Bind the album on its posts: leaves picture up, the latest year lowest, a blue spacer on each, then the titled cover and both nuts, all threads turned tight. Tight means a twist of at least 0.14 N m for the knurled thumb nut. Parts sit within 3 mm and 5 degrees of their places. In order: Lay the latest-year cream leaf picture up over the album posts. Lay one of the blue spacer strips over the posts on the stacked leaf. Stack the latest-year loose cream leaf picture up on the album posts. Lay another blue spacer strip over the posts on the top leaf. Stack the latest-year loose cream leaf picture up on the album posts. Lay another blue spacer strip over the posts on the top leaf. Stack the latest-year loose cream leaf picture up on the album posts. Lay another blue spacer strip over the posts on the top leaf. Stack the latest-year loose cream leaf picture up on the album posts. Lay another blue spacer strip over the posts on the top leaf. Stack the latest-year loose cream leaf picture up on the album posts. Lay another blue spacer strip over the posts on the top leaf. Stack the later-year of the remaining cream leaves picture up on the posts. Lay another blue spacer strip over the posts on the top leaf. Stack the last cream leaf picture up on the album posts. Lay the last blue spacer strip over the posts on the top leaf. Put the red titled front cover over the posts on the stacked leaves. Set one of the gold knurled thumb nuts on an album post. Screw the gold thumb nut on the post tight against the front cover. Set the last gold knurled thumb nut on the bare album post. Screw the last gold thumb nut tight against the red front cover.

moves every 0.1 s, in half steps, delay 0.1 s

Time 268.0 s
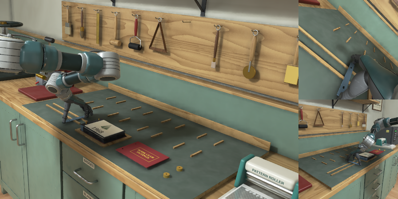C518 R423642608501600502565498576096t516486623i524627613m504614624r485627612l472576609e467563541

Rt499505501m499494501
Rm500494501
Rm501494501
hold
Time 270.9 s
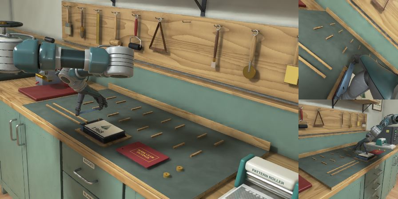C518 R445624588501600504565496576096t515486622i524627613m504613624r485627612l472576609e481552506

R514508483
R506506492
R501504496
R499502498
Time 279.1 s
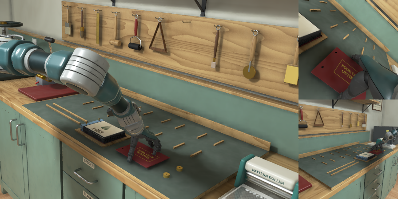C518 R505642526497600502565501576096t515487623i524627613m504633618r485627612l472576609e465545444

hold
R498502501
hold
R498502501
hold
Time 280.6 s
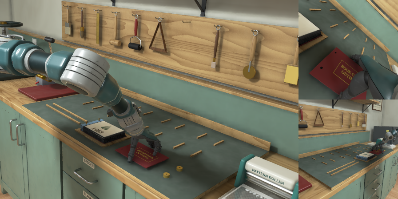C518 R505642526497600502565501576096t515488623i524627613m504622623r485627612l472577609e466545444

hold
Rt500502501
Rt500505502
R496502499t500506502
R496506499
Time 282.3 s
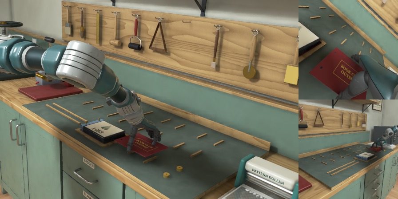C518 R503631527497600502565501576096t517489623i524627613m504622622r485627612l473576609e463540441

Re499508498
hold
hold
hold
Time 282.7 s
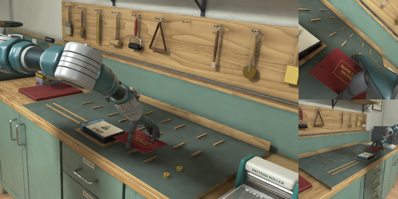C518 R502629528497600502565501576096t517489623i524627613m504622622r485627612l473576609e463540440

hold
R480498518
R463496538
R439496561
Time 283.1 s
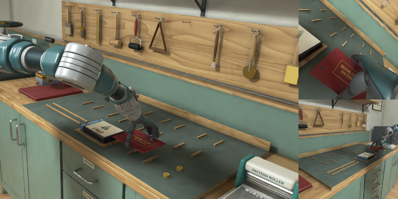C518 R500629530497600502565501576096t517489623i524627613m504622622r485627612l473576609e463541441

R425496578
R410494591502498499500
R405494596
R405494596501498502500
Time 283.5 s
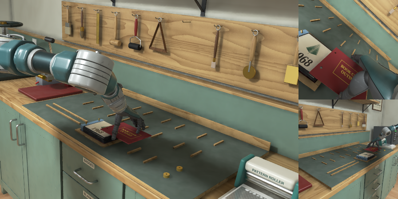C518 R485628546497600502565500576096t517489623i524627613m504622622r485627612l473576609e469546448

R410496591
R426498575
R443502556
R466508533
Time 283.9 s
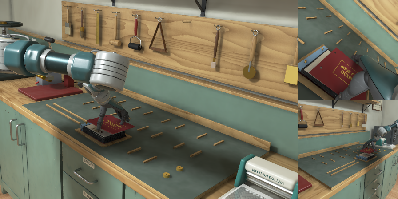C518 R468628565496600502564501577096t517489623i524627613m504622622r485627612l473576609e479550471

R479514514
R491512505502500501500
R494508502
hold
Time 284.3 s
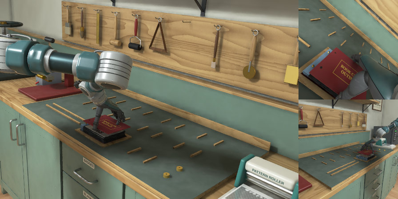C518 R465631567496600503564501577096t517489623i524627613m504622622r485627612l473576609e480550475

hold
hold
R498498499499500498500
R496498499
R487500506
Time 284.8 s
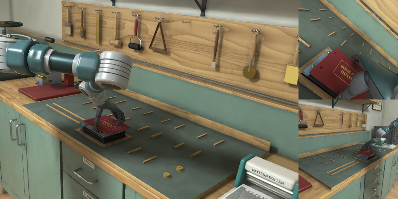C518 R465631567496600503564500576096t517489623i524627613m504622622r485627612l473576609e480550475

R479502512
R475504515498498501500
R479504512
R487506506
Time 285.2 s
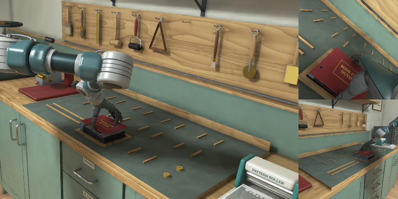C518 R461632570496600502564501577096t517489623i524627613m504622622r485627612l473576609e481551481

R494508502
R498510499
R498510499
R498512499
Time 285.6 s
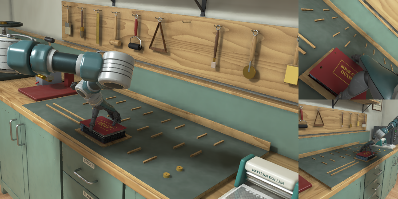C518 R461634570496600502564501577096t517489623i524627613m504622622r485627612l473576609e481552482

R498514499
R497510497
R497504497
hold
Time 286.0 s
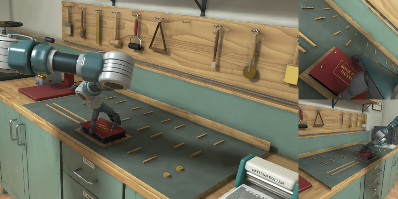C518 R461636570496600502564501577096t517489623i524627613m504622622r485627612l473576609e481552483

hold
hold
hold
R497498497
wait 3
Rt498500500m500506497
Rt496500500
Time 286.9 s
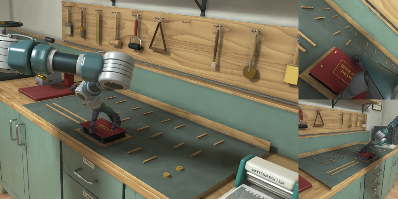C518 R461636570496600502564501577096t517490624i524627613m504624622r485627612l473576609e481552483

Rt496501500m500506497
Rt499500500m500504498
Rt501500500
Rt502500500
Rm500501500
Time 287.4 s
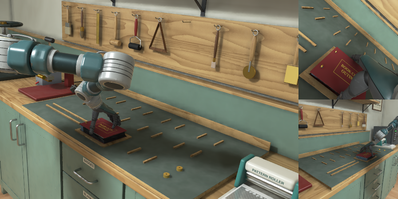C518 R461636570496600502564501577096t515490624i524627613m504631618r485627612l473576609e481552483

Rt501500500
Rm500501500
Rm500501499
hold
Rm500501500
R498496499
R497482497
R497466497
R495456497
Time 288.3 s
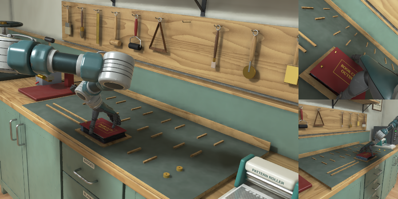C518 R461634570496600502564501577096t516490623i524627613m504633618r485627612l473576609e481552481

R496458499
R498474499
hold
R498498499
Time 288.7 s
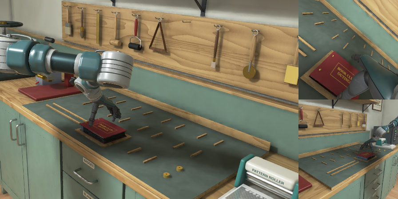C518 R460628570496600502564501577096t516490623i524627613m504633618r485627612l473576609e481551479

hold
hold
Ri500497502m500498500r500499501
Rt500499500i500490506m501492503r500480507l501494499
Ri500484509m502483506r502433499l504476490
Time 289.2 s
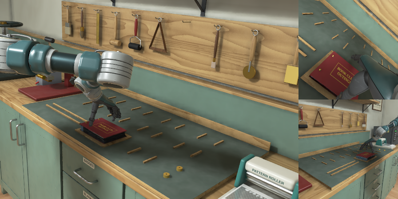C518 R460628570496600502564501577096t516490623i524625614m504631618r485626614l473576609e481551479

Rt499498499i500483508m502478506r504420468l506463469
Ri500489505m501483504r504444447l504473457
Rr502481458l501491467
Rr501498482
